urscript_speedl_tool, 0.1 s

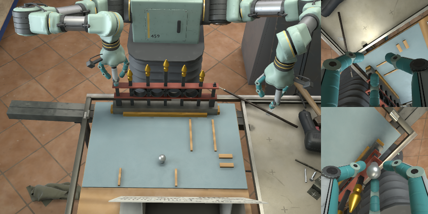R -164 969 942, 0 100 -4, -16 4 99, 38, tips 0 -27 146, 23 13 146, -23 14 146. L 370 912 795, 0 100 0, -8 0 -100, 46, tips 0 31 147, 27 -15 147, -27 -15 146. Base. Camera 1186, 0 77 64, 100 0 0

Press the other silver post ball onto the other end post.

speedl(in_tool([0.000, 0.000, 0.000, 0.00, 0.00, 0.00]), a=5) # right
rq_move(185) # right
set_thumb([0.000, 0.000, 0.000]) # right
set_index([0.000, 0.000, 0.000]) # right
set_middle([0.000, 0.000, 0.000]) # right
speedl(in_tool([0.000, 0.000, 0.000, 0.00, 0.00, 0.00]), a=5) # left
rq_move(172) # left
set_thumb([0.000, 0.000, 0.000]) # left
set_index([0.000, 0.000, 0.000]) # left
set_middle([0.000, 0.000, 0.000]) # left
set_base([0.000, 0.000, 0.00])
